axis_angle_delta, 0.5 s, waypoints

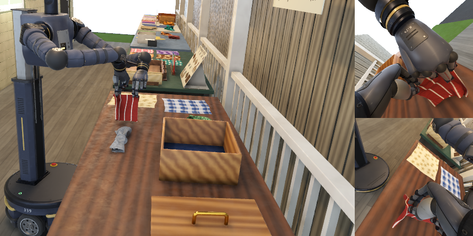R 483 -142 154, 3 -23 -97, -12 96 -23, 0, tips 13 37 124, 23 51 125, 6 51 125, -10 43 56, -22 42 51. L 579 -129 155, 2 -22 -98, -12 97 -22, 0, tips 15 -39 125, 25 -53 126, 6 -53 125, -10 -43 56, -22 -41 51. Base. Camera 1106 -1881 686, -16 93 -33, 98 20 8

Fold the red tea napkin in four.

right position: -0.3 2.4 -1.3; rotation: -0.99 -0.14 0.00 16.0; thumb: 0.3 1.8 -0.6; index: -0.1 -0.6 -0.2; middle: 0.0 -0.8 -0.4; ring: 0.0 0.0 0.0; little: 0.0 0.0 0.0
left position: -0.3 2.2 -1.5; rotation: -0.99 -0.12 0.00 15.7; thumb: 0.2 -2.0 -0.7; index: -0.3 1.0 -0.4; middle: -0.1 0.7 -0.4; ring: -0.1 0.0 0.0; little: 0.0 0.0 0.0
base: 0.0 0.0 0.0
